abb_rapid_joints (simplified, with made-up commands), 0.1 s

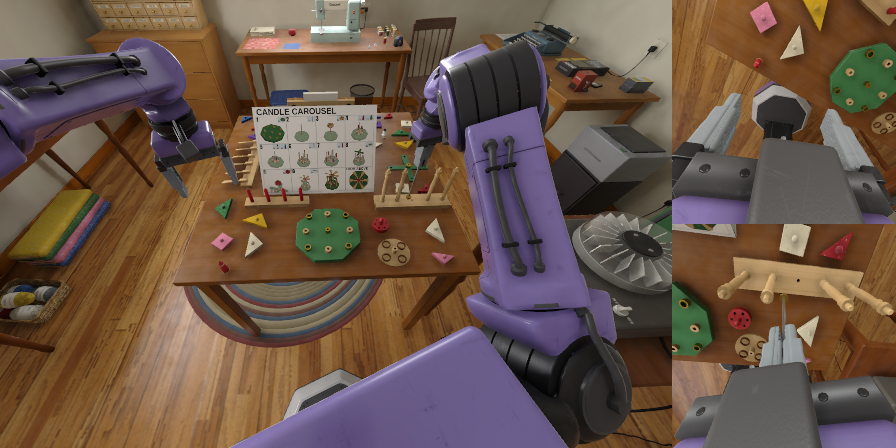R joints 129 5 -36 70 49 -78 -14, 559 -485 973, 1 0 -100, -6 -100 0, 5. L joints 139 -7 22 64 17 -90 50, 582 73 1066, 0 0 -100, 0 -100 0, 94. Torso joints 714. Base. Camera 119 -30 1423, 56 -24 -79, -39 -92 0
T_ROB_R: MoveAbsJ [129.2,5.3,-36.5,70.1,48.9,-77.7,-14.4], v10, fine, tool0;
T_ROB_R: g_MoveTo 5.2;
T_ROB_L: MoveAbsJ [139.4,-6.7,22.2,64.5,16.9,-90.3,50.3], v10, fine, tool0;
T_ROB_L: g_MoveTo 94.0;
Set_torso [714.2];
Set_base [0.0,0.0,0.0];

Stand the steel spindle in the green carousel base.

T_ROB_R: MoveAbsJ [135.0,-4.5,-34.1,82.8,50.5,-73.9,-16.0], v600, fine, tool0;
T_ROB_R: g_MoveTo 0.0;
T_ROB_L: MoveAbsJ [139.5,-6.7,22.2,64.5,16.9,-90.2,50.3], v10, fine, tool0;
